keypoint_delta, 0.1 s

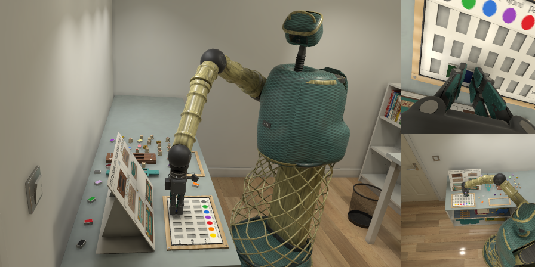R -29 771 1097, 0 100 0, 15 0 -99, 18. Base. Camera 799, 3 37 93, 100 -9 0

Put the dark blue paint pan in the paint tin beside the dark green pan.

R500501500498501515502501485 B500500500
